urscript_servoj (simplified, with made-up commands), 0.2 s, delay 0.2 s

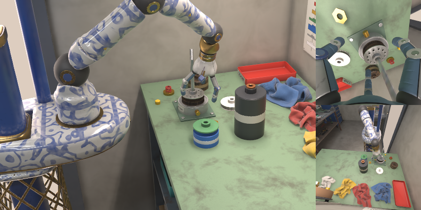R joints 16 45 35 96 -15 51 -103, 515 128 114, -13 19 -97, -56 79 23, 117, tips 0 -67 146, 57 34 147, -58 33 147. Torso joints 587. Base. Camera 115 -1351 926, 14 86 -49, 98 -19 -7
servoj([0.2770, 0.7841, 0.6188, 1.6765, -0.2631, 0.8966, -1.8031])
rq_move(45)
set_thumb([0.000, -0.067, 0.146])
set_index([0.057, 0.034, 0.147])
set_middle([-0.058, 0.033, 0.147])
set_torso([0.587])
set_base([0.000, 0.000, 0.0000])

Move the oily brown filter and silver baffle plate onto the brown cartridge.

servoj([0.2377, 0.8409, 0.6410, 1.6180, -0.2353, 0.9105, -1.7881])
rq_move(44)
set_index([0.058, 0.034, 0.147])
set_base([0.000, 0.000, 0.0001])
